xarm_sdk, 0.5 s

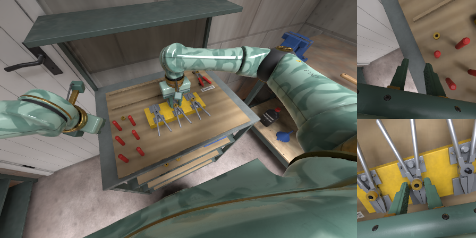R 494 -142 71, 0 0 -100, 0 100 0, 29. L 473 168 121, 50 3 -87, -51 -80 -32, 30. Base. Camera 156 -25 482, 52 -20 -83, -36 -93 0
right.set_servo_cartesian([494.1, -141.5, 71.0, -180.0, -0.2, 179.9])
right.set_gripper_position(223)
left.set_servo_cartesian([473.4, 168.4, 121.3, -159.5, -22.4, -40.8])
left.set_gripper_position(232)
base.move(0.0, 0.0, 0.0)

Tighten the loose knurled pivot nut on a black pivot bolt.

right.set_servo_cartesian([494.3, -141.3, 71.4, -180.0, -0.2, 212.7])
